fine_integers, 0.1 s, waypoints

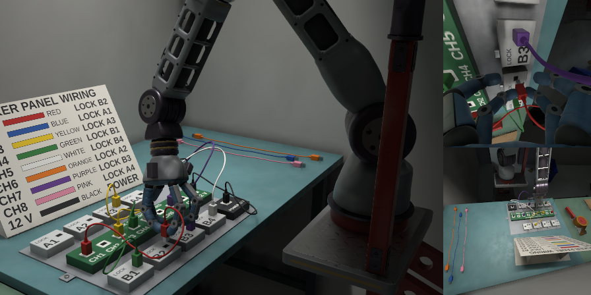R 634 245 49, -26 29 -92, -97 -6 26, 46, tips 18 -30 130, 18 32 130, -18 20 147, -18 -7 142. Base. Camera 50 986 533, 50 -81 -31, -85 -53 1
63359,24490,4897,-21791,21366,6222,4623,1834,-3043,12996,1842,3180,13035,-1842,1975,14729,-1842,-652,14152,0,0,0

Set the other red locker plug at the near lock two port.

63364,24524,3644,-21780,21364,6222,4623,1840,-2973,12973,1842,3173,12990,-1842,469,14155,-1842,384,13671,6,-6,-9
